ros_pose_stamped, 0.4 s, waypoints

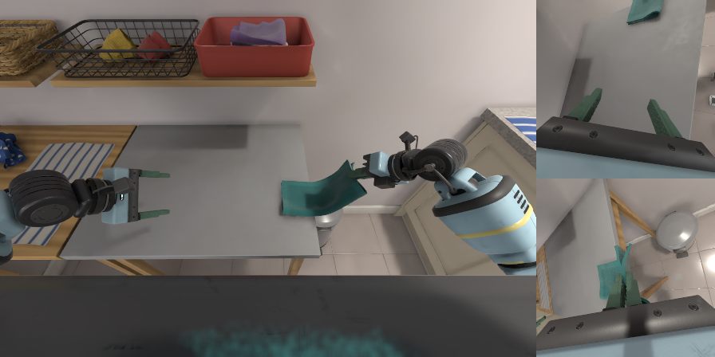R 502 -247 120, 44 44 -78, 1 -87 -49, 5. L 418 262 150, 52 -48 -71, -81 0 -58, 80. Base. Head 0 52. Camera 128 0 583, 62 0 -79, 0 -100 0
right_pose: {position: {x: 0.5020, y: -0.2469, z: 0.1203}, orientation: {x: -0.942, y: 0.053, z: -0.222, w: 0.247}}
right_gripper: {position: 0.0050}
left_pose: {position: {x: 0.4178, y: 0.2624, z: 0.1502}, orientation: {x: -0.601, y: 0.704, z: -0.376, w: 0.045}}
left_gripper: {position: 0.0801}
base: {forward: 0.0000, left: 0.0000, turn_left: 0.000}
head: {pan: 0.000, tilt: 0.908}

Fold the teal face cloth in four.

right_pose: {position: {x: 0.5018, y: -0.2172, z: 0.1319}, orientation: {x: -0.959, y: 0.034, z: -0.225, w: 0.166}}
right_gripper: {position: 0.0000}
left_pose: {position: {x: 0.4178, y: 0.2625, z: 0.1502}, orientation: {x: -0.602, y: 0.704, z: -0.373, w: 0.042}}
base: {forward: 0.0000, left: 0.0003, turn_left: 0.000}
head: {pan: 0.000, tilt: 0.906}
